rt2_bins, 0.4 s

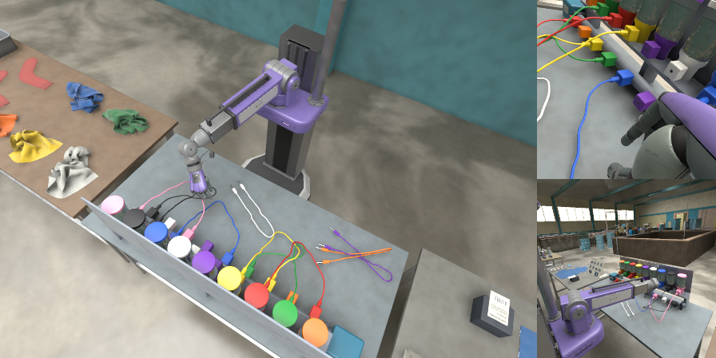R 659 22 151, -21 22 -95, 79 61 -4, 9, tips 15 28 122, 15 68 123, 6 36 87, -9 32 79, -18 32 70. Base. Camera 1140 566 1309, -50 -26 -83, -54 84 6

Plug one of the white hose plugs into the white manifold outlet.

0 97 144 118 101 104 229 232 128 128 128 128 128 128 128 128 128 128 128 128 128 128 128 128 128 128
